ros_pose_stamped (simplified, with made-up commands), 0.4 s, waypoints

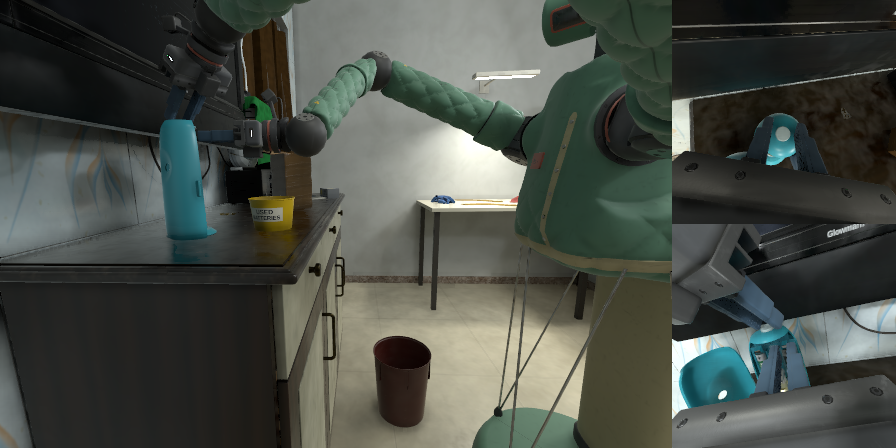R 926 166 1153, 99 13 0, 13 -99 -1, 9. L 964 191 1191, 63 -28 -72, -41 -91 0, 28. Base. Camera 598 786 1077, 9 -98 -17, -100 -9 -2
right_pose: {position: {x: 0.9257, y: 0.1662, z: 1.1529}, orientation: {x: -0.704, y: -0.045, z: -0.707, w: 0.049}}
right_gripper: {position: 0.0089}
left_pose: {position: {x: 0.9639, y: 0.1909, z: 1.1913}, orientation: {x: 0.908, y: -0.194, z: 0.364, w: 0.076}}
left_gripper: {position: 0.0284}
base: {forward: 0.0000, left: 0.0000, turn_left: 0.000}

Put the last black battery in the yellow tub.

right_pose: {position: {x: 0.9413, y: 0.1684, z: 1.1580}, orientation: {x: -0.705, y: -0.045, z: -0.706, w: 0.049}}
right_gripper: {position: 0.0095}
left_pose: {position: {x: 0.9661, y: 0.1918, z: 1.1746}, orientation: {x: 0.913, y: -0.194, z: 0.352, w: 0.074}}
left_gripper: {position: 0.0285}
base: {forward: -0.0001, left: 0.0001, turn_left: -0.001}
